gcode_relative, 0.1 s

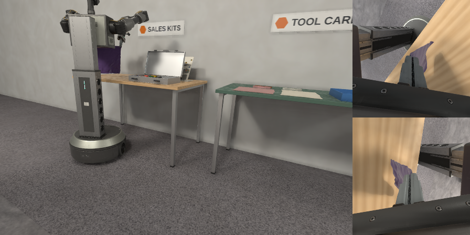R 323 -161 1147, -44 1 -90, -90 0 44, 2. L 324 160 1149, -44 0 -90, 90 0 -44, 2. Base. Camera -1816 -971 1007, 96 8 -28, 9 -100 4

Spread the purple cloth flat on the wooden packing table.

T1 G91 G1 X0.1 Y2.6 Z0.0 A0.0 B0.0 C0.0 S0.0
T2 G91 G1 X-0.2 Y-2.5 Z0.0 A0.0 B0.0 C0.0 S0.0
